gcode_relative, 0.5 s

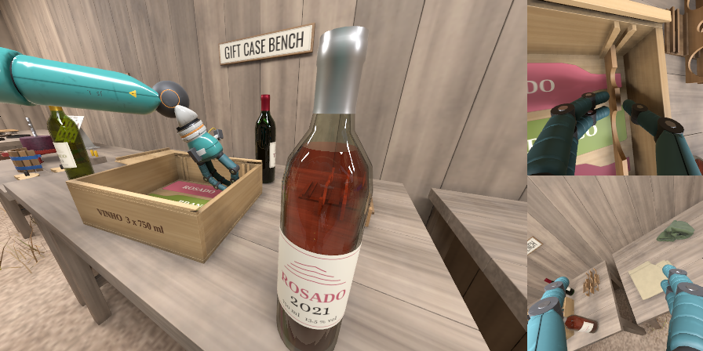R 290 -305 510, 87 24 -43, 4 -91 -42, 126, tips 0 -75 146, 12 74 147, -12 74 147. L 425 440 66, 42 -19 -89, 25 -92 31, 18, tips 0 19 146, 12 -16 147, -12 -15 146. Base. Head 44 21. Camera 175 65 255, 67 65 -35, 70 -72 0

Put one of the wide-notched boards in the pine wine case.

T2 G91 G1 X27.7 Y0.6 Z87.8 A1.0 B0.2 C0.3 S16.9
T2 M100 (index) 0.0 1.2 0.0
